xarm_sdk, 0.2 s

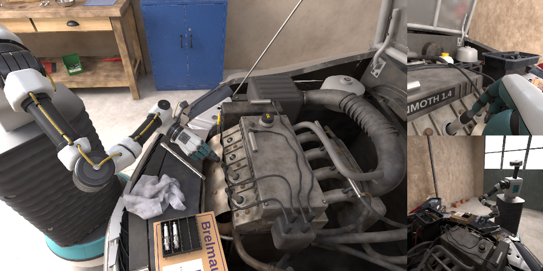R 395 -566 810, 45 -55 -70, -33 -83 44, 23, tips 15 20 124, 15 73 125, 7 43 74, -10 40 66, -21 39 59. Camera -25 -915 1454, 52 48 -71, 68 -74 0
arm.set_servo_cartesian([395.5, -566.3, 810.0, 147.8, -34.0, -2.5])
arm.set_gripper_position(205)
arm.move_thumb(15.5, 20.1, 124.1)
arm.move_index(14.7, 73.2, 125.3)
arm.move_middle(6.6, 43.4, 73.6)
arm.move_ring(-9.7, 39.8, 66.0)
arm.move_little(-21.3, 39.3, 59.3)

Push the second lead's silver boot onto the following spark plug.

arm.set_servo_cartesian([413.8, -569.4, 817.3, 146.1, -23.6, 0.8])
arm.set_gripper_position(203)
arm.move_thumb(15.4, 20.3, 124.1)
arm.move_index(14.5, 73.3, 125.2)
arm.move_middle(6.6, 43.5, 73.8)
arm.move_little(-21.1, 39.3, 59.2)
